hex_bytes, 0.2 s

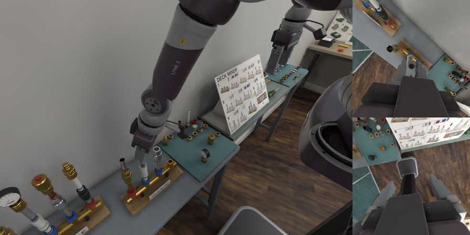R 372 294 637, 0 100 0, 72 0 69, 94. L -98 443 355, -29 95 8, 28 0 96, 27. Base. Camera 677, 1 65 76, 100 -1 0

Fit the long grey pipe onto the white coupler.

7FC8067FF8008008000007FF7FF7F7800800800B6A800800800
